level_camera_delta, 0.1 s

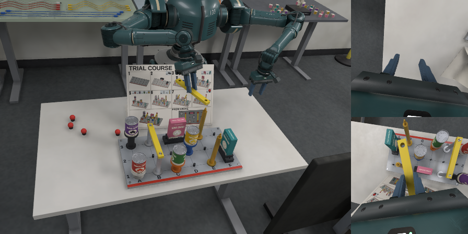R 151 658 956, 27 91 -30, -76 1 -65, 21. L 515 793 1174, 0 100 1, -95 0 -31, 52. Base. Camera 934, 8 65 76, 99 -12 0

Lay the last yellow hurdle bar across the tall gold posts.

R539515466500519500479 L500500500500500500500 B500500500
